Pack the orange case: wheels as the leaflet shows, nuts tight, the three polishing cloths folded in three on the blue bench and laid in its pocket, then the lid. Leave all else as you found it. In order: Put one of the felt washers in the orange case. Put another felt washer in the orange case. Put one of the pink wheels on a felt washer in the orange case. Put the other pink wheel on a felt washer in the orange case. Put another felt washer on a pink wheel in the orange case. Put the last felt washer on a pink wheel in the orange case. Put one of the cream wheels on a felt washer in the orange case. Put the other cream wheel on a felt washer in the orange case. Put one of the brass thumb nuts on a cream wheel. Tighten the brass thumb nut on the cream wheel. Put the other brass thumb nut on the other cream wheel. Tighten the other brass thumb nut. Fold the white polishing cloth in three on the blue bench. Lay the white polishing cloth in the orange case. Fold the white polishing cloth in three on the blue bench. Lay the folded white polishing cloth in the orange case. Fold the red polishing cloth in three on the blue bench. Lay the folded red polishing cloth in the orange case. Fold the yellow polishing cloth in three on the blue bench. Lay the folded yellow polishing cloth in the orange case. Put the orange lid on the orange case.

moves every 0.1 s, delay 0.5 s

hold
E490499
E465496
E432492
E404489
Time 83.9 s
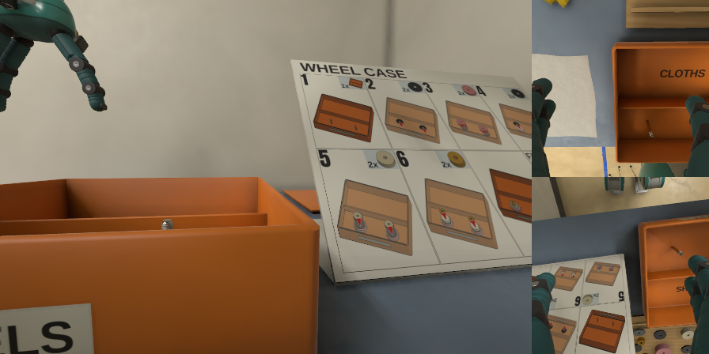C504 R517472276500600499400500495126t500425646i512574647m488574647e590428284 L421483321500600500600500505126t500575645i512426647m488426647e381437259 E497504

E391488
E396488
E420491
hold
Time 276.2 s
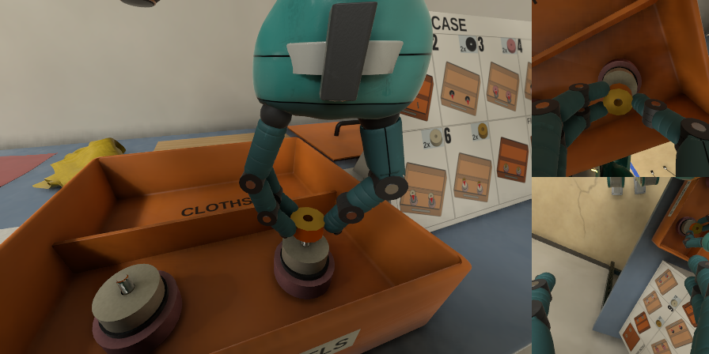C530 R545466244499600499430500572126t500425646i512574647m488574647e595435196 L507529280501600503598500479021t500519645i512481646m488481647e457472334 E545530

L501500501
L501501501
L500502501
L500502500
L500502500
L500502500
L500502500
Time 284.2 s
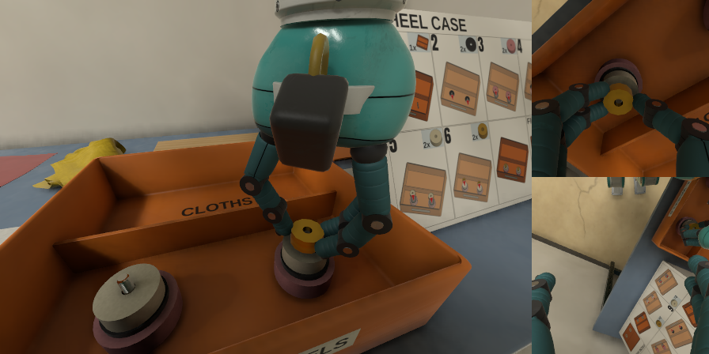C530 R545466244499600499430500572126t500425646i512574647m488574647e595435196 L507533280501600504407499537021t500520645i512482646m488481647e457469334 E545530

Lt500503500i500497500m500497500
Lm500496500
Li500498500
Lt500501500i500498501
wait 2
L500500500500496500500
L501500500500485499500
L501500500499474499500m500501500
L501500500499470499500
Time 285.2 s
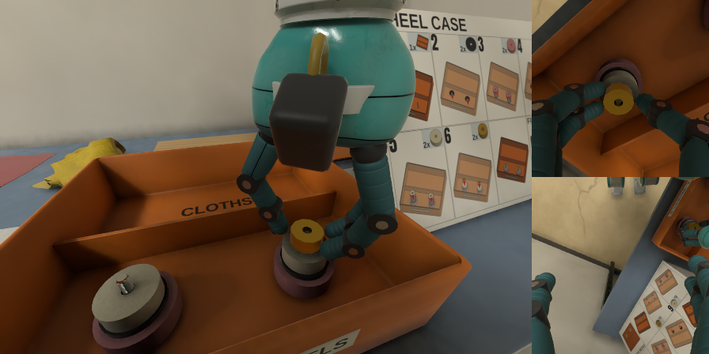C530 R545466244499600499430500572126t500425646i512574647m488574647e595435196 L507533280501600504407499537031t500525645i512477646m488475647e457469334 E545530

L500500500500470499500
L500500500500470498500
L500500500500469498500
L500500501499469499500
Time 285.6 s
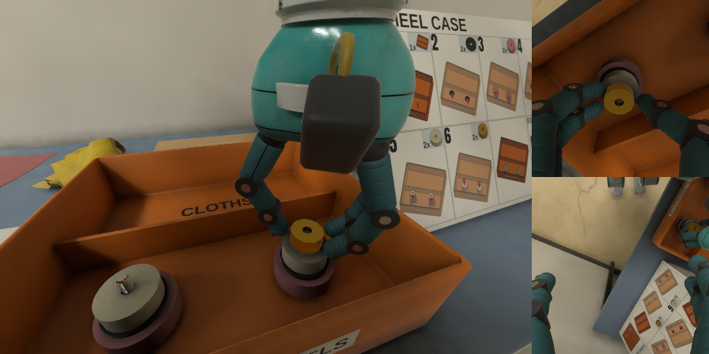C530 R545466244499600499430500572126t500425646i512574647m488574647e595435196 L507533280501600503401500516032t500525645i512476647m488475647e457470334 E545530

L501500501499470499500
L501500500500470499500
L500500499500470499500
L499500500500469498500
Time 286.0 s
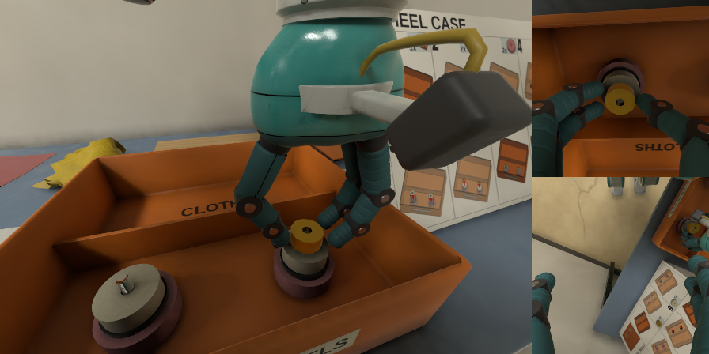C530 R545466244499600499430500572126t500425646i512574647m488574647e595435196 L507533280501600504403502476032t500525645i512476647m488476647e457471334 E545530

L499500500499469498500
L500501500499470499500
L501501500500470499500
L501500500500469499500
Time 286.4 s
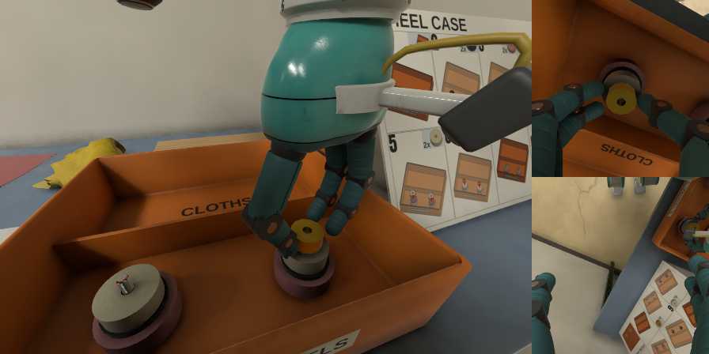C530 R545466244499600499430500572126t500425646i512574647m488574647e595435196 L507533280500600503424502435032t500525645i512476647m488476647e457472334 E545530

L500499499499470499500
L499500499499470498500
L499500500500470498500
L500500501500469499500
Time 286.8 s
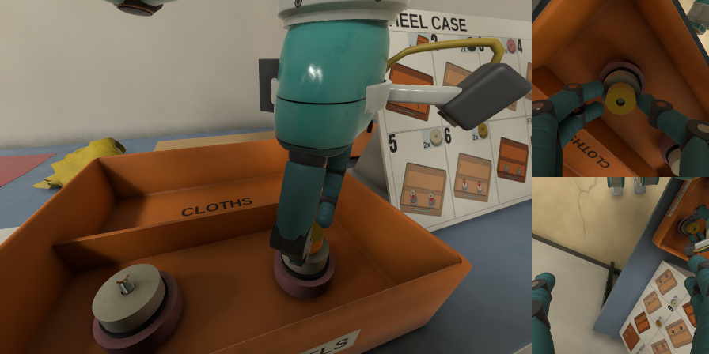C530 R545466244499600499430500572126t500425646i512574647m488574647e595435196 L507533280500600503461503408032t500525645i512476647m488476647e457474334 E545530

L501500500500469499500
L500500500500470499500
L500500500499470499500
L500500500499469498500
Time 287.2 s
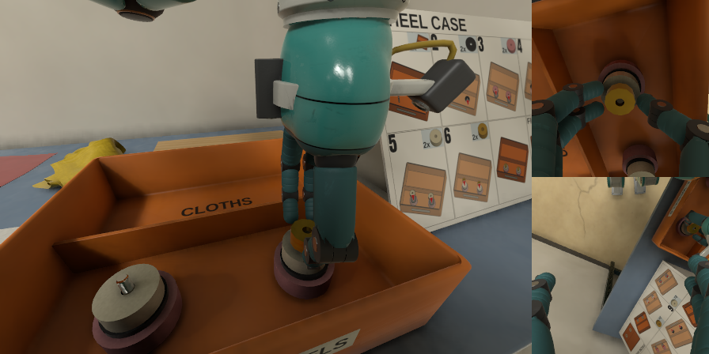C530 R545466244499600499430500572126t500425646i512574647m488574647e595435196 L507533280501600503513503401032t500525645i512476647m488476647e456476334 E545530

L500500500500469498500
L500500500500470499500
L500500500500470499500
L500500500500473499500
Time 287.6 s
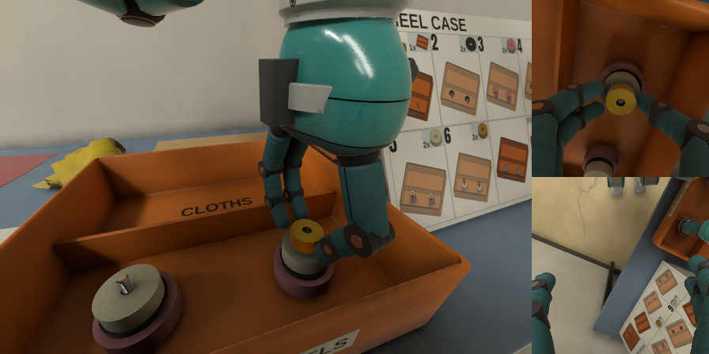C530 R545466244499600499430500572126t500425646i512574647m488574647e595435196 L507533280501600503550503414032t500525645i512476647m488476647e457477334 E545530

L500500500499485499500
hold
L500501500500500500500
hold
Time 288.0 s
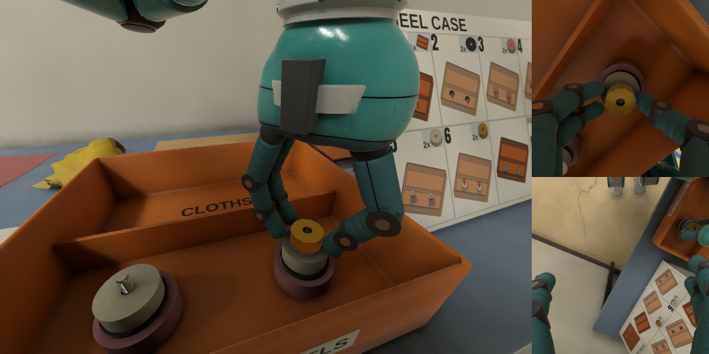C530 R545466244499600499430500572126t500425646i512574647m488574647e595435196 L507533280501600503587501451032t500525645i512476647m488476647e456479334 E545530

L500500500
hold
hold
Lt500499500i500502500m500502500
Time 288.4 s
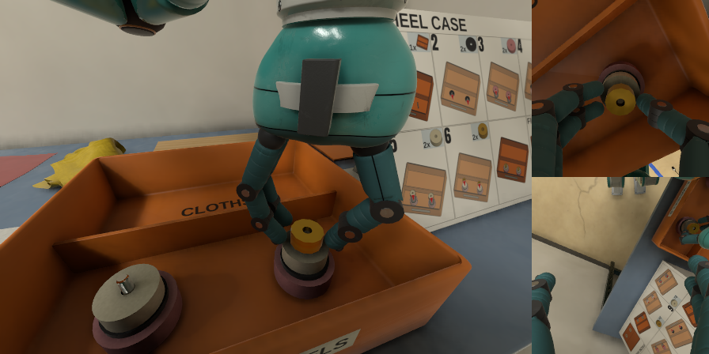C530 R545466244499600499430500572126t500425646i512574647m488574647e595435196 L507533280501600503593500463032t500525645i512476647m488476647e456480334 E545530

Lt500495500i500506500m500505500
hold
Lt500496500i500506500m500505500
Lt500501500i500506500m500505500
Li500506500m500505500
Lt500497499i500502499m500501499
Lt500493498i500503498m500503498
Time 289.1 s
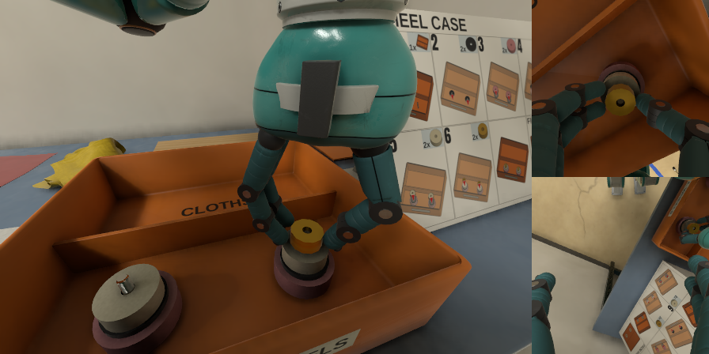C530 R545466244499600499430500572126t500425646i512574647m488574647e595435196 L507533280501600503593500463026t500523646i512480647m488480647e456480334 E545530

Lt500491498i500504498m500504498
L500500500
hold
hold
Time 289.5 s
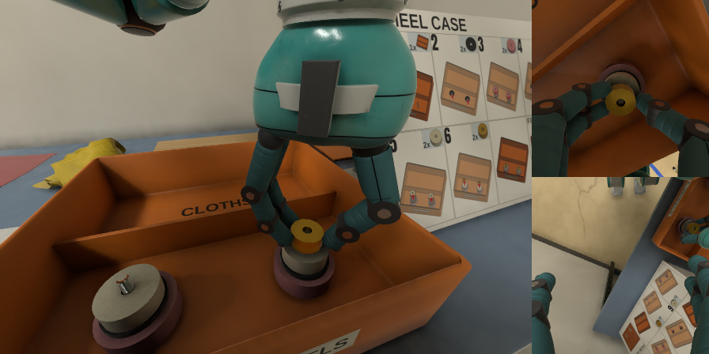C530 R545466244499600499430500572126t500425646i512574647m488574647e595435196 L507533280501600503593500463022t500522645i512483647m488482646e456480334 E545530

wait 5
L500500500500505500500
L500500500500519501500
L499500500501531502500
L499500500501536502500
L500500500501537502500
L500500500500537502500
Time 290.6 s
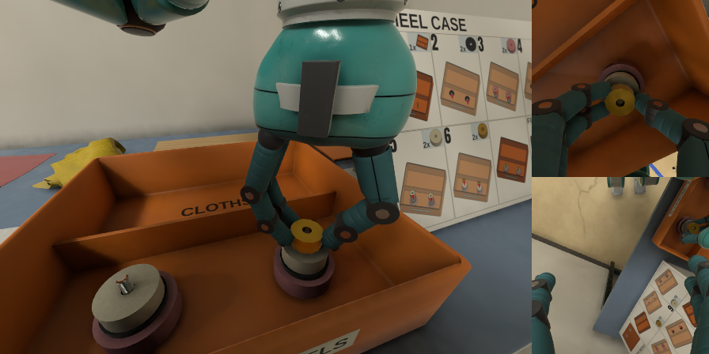C530 R545466244499600499430500572126t500425646i512574647m488574647e595435196 L507533280501600503592500462022t500522646i512483647m488483646e456480334 E545530

L500500500500537501500
L499500500501537501500
L499500500501537502500
L500500500501538502500
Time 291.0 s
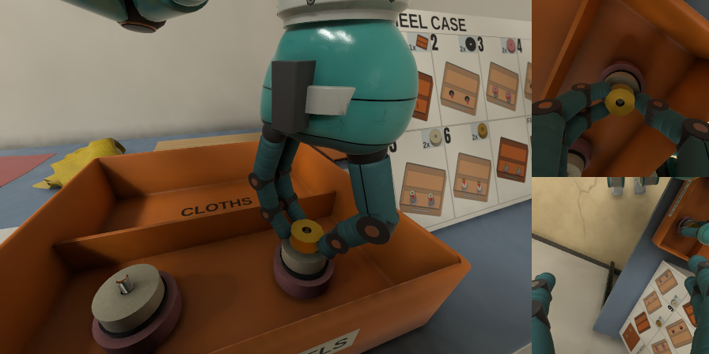C530 R545466244499600499430500572126t500425646i512574647m488574647e595435196 L507533280501600503566502425022t500522646i512483647m488483646e456479334 E545530

L500500500500538502500
L500500500500537502500
L500500500501537501500
L500500500501537501500
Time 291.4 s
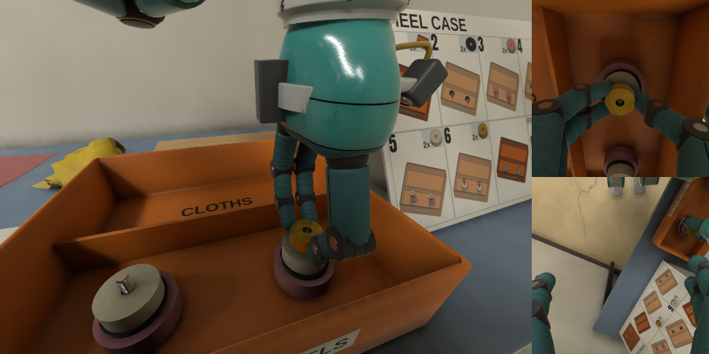C530 R545466244499600499430500572126t500425646i512574647m488574647e595435196 L507533280501600503516503401022t500522646i512483647m488483646e456477334 E545530

L500500500501537502500
L500500500501537502500
L500500500500537502500
L500500500500537502500
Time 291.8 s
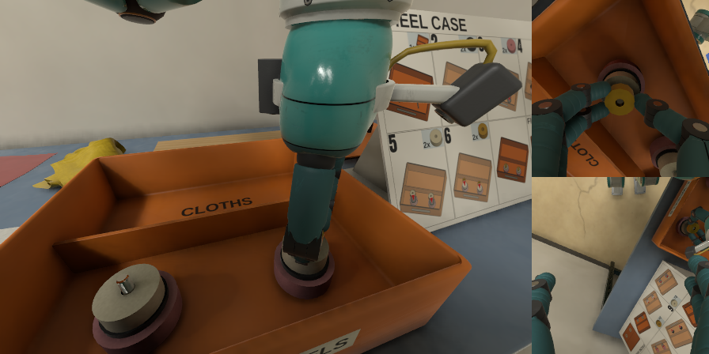C530 R545466244499600499430500572126t500425646i512574647m488574647e595435196 L507533280500600503460503408022t500521646i512483647m488482646e457476334 E545530

L500500500501537501500
L500500500501538501500
L500500500500538502500
L500500500500532502500
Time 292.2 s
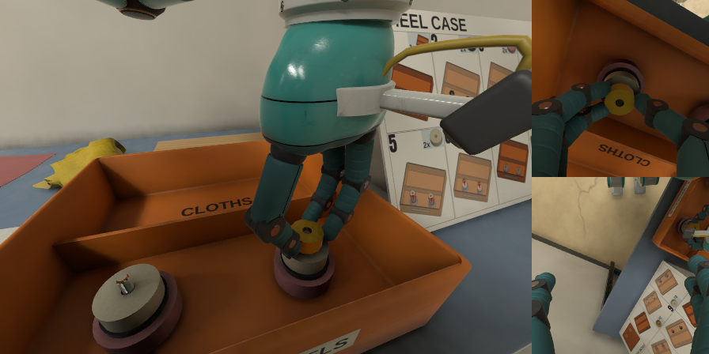C530 R545466244499600499430500572126t500425646i512574647m488574647e595435196 L507533280500600503417502444022t500521646i512483647m488482646e457475334 E545530

L500500500500518501500
L500500500500506500500
hold
hold
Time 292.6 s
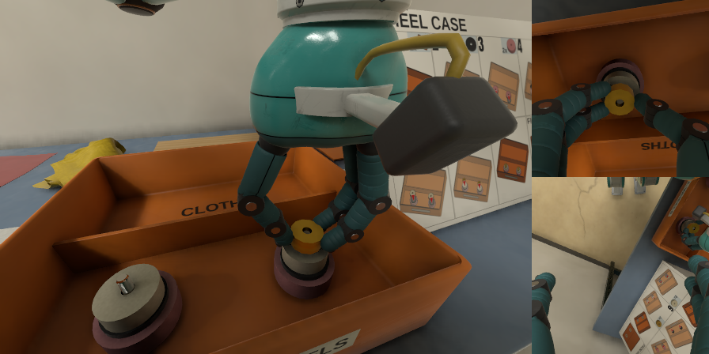C530 R545466244499600499430500572126t500425646i512574647m488574647e595435196 L507533280501600504400501497022t500521646i512483647m488482646e457474334 E545530

Lt500496499i500503499m500503499e500513499
Lt500499500i500501500m500501500
Lt500501500i500499500m500499500
Lt500503500i500497500m500497500
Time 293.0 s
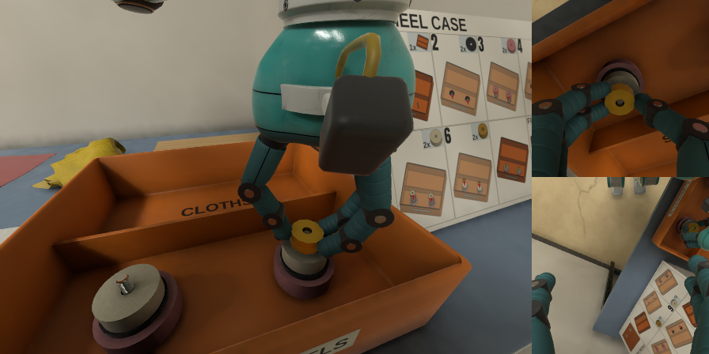C530 R545466244499600499430500572126t500425646i512574647m488574647e595435196 L507533280501600503402500521022t500521646i512483647m488482646e457473334 E545530

Lt500504500i500496500m500496500
Lt500504500i500496500m500496500
Lt500501500i500495500m500496500
Li500497500
